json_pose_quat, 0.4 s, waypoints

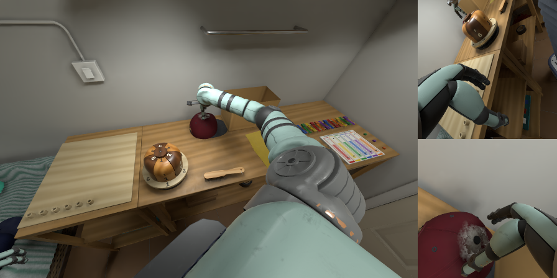R 583 -473 934, 0 1 -100, 73 -68 -1, 81, tips 13 -10 103, 18 89 104, 3 90 105. L 378 325 945, 0 1 -100, -37 93 1, 61, tips 13 -2 104, 17 -76 105, 3 -76 106. Base. Head -41 46. Camera 85 -53 1437, 48 -46 -75, -66 -75 4
{"right": {"position": [0.583, -0.473, 0.934], "rotation": [0.003, -0.916, -0.401, 0.000], "gripper": 0.081, "thumb": [0.013, -0.010, 0.103], "index": [0.018, 0.089, 0.104], "middle": [0.003, 0.090, 0.105]}, "left": {"position": [0.378, 0.325, 0.945], "rotation": [0.002, 0.187, -0.982, -0.003], "gripper": 0.061, "thumb": [0.013, -0.002, 0.104], "index": [0.017, -0.076, 0.105], "middle": [0.003, -0.076, 0.106]}, "base": [0.000, 0.000, 0.000], "head": [-0.717, 0.796]}

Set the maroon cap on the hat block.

{"right": {"position": [0.583, -0.471, 0.903], "rotation": [-0.002, -0.914, -0.405, 0.003]}, "left": {"thumb": [0.013, -0.003, 0.104], "middle": [0.004, -0.077, 0.106]}}
